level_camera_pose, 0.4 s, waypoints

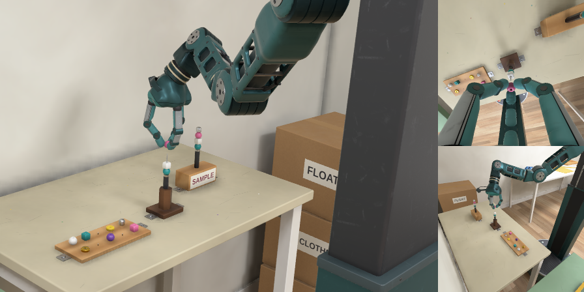R -83 561 1611, 0 100 0, 100 0 0, 12, tips 0 -14 152, 12 7 152, -13 8 152. Base. Camera 740, 2 33 94, 100 -7 0
R479640653500600500600500500012t500500500i500500500m500500500 B500500500

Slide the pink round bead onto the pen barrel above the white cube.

R479642653500600500600500500000t500508496i489493494m510493495
